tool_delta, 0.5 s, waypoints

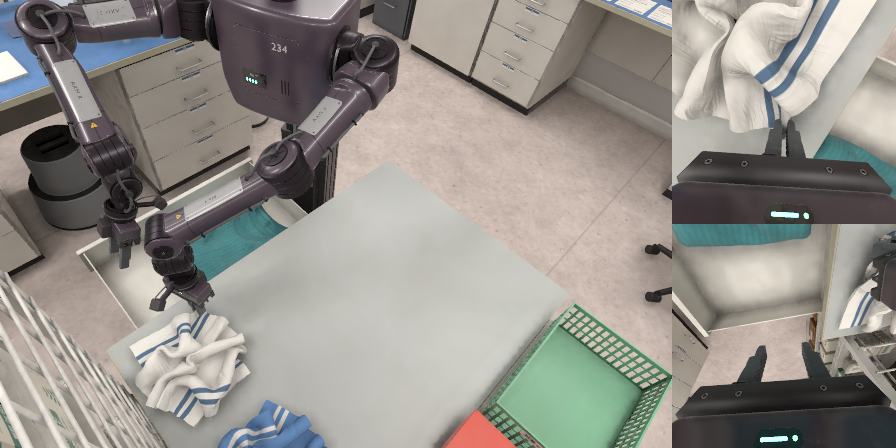R -462 900 570, -24 92 -30, 65 -7 -76, 50. L -277 1010 490, 9 99 -9, -86 12 49, 5. Base. Camera 1816, 5 79 61, 100 -7 0

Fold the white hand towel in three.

R500499500 L476485480498499526501 B499500500
